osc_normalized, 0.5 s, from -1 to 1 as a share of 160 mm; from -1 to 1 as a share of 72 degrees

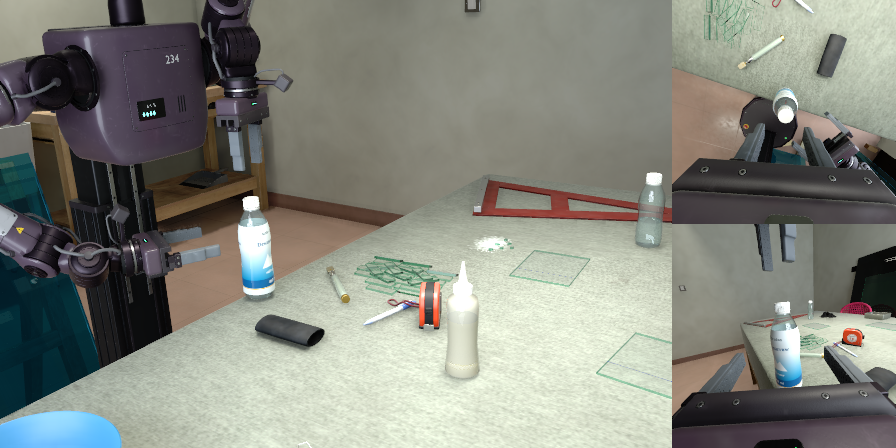R 340 -108 137, 42 91 0, 91 -42 0, 110. L 383 -15 279, 0 0 -100, 24 -97 0, 52. Camera 1279 -874 552, -60 74 -32, 79 61 -5

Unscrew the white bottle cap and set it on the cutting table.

[0.106, 0.222, -0.173, -0.001, -0.003, 0.000, -0.60, 0.002, -0.002, -0.090, 0.000, 0.000, 0.000, 0.05]
